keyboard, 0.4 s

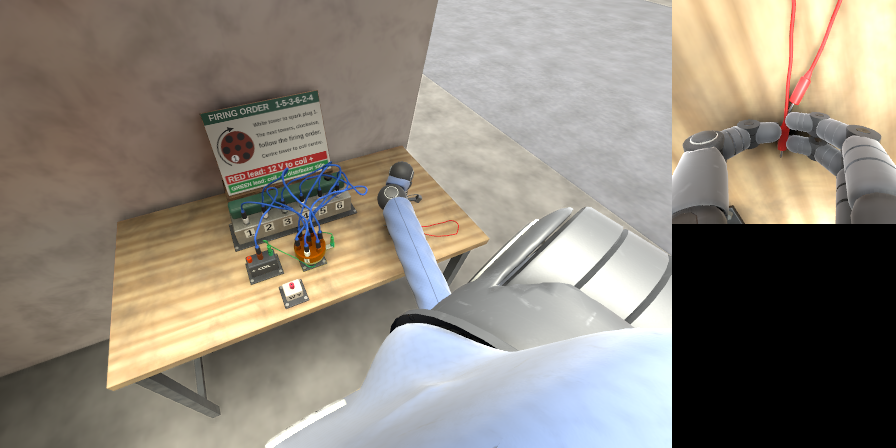R 222 896 738, 5 100 -1, 1 -1 -100, 5, tips 0 -15 158, 15 11 160, -15 14 159. Base. Head -38 50. Camera 899, 0 77 64, 100 0 0

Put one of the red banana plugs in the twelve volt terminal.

> r21 i2 l1 x5 middle 0 -1 0
